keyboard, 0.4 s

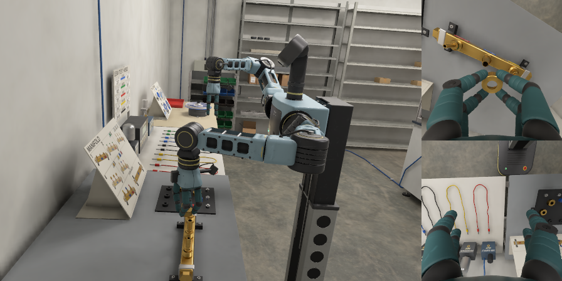R 28 339 1576, 0 100 0, 0 0 -100, 112, tips 19 -66 131, 19 66 131, -19 66 131, -19 -66 131. L -40 477 845, -1 100 1, 44 1 -90, 12, tips 19 14 129, 19 -14 130, -19 -13 130, -19 14 130. Base. Camera 639, 2 30 95, 100 -7 0

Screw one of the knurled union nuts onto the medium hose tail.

L> d2 f9 s57 q23 x12
